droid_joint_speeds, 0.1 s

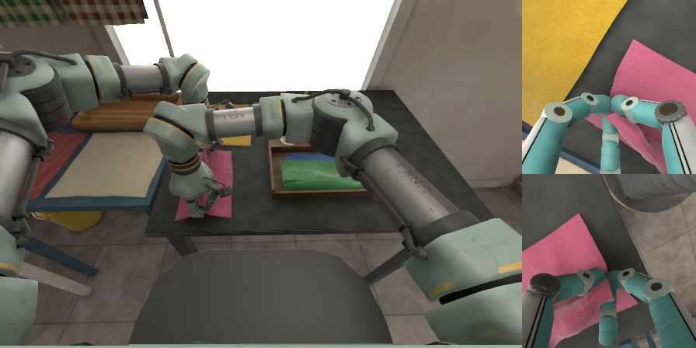R joints 88 -9 -93 87 -121 106 120, 381 150 39, -9 0 -100, -54 84 4, 3, tips 0 -13 144, 5 1 144, -9 4 144. L joints 99 24 -113 75 -106 85 -91, 608 168 39, 8 2 -100, -42 -90 -5, 2, tips 0 11 144, 7 -2 144, -9 -3 144. Torso joints 281. Base. Head 0 50. Camera 104 2 511, 64 0 -77, 0 -100 0

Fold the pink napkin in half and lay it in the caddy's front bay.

[0.09, -0.03, 0.02, -0.04, 0.06, 0.08, -0.05, 1.00, 0.000, 0.000, 0.000, 0.000, 0.000, 0.000, 0.000, 0.000, 0.000, 0.07, 0.01, 0.00, 0.02, 0.02, 0.06, -0.03, 1.00, 0.000, 0.000, 0.000, 0.000, 0.000, 0.000, 0.000, 0.000, 0.000, 0.000, 0.000, 0.000, 0.00, 0.00, 0.00]
